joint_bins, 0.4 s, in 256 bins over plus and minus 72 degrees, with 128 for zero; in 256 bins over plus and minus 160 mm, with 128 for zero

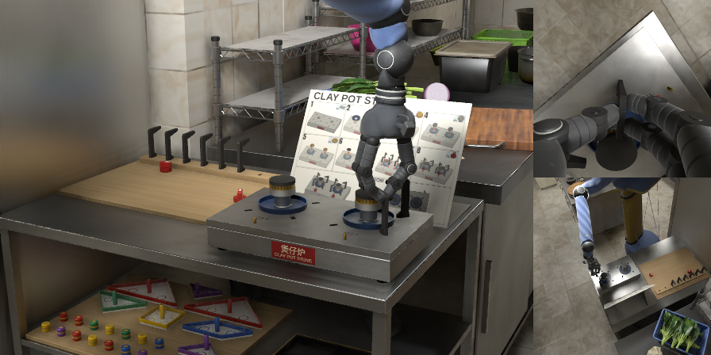R joints 77 101 -107 66 -67 16 -53, 249 -1075 941, -3 6 -100, -34 94 7, 3, tips 0 -14 176, 15 12 178, -15 11 178. Torso joints 865. Base. Camera -1323 -909 1450, 96 4 -29, 4 -100 -2

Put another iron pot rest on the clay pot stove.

128 128 128 128 128 128 128 24 128 118 130 128 137 130 128 139 130 128 128 128 128
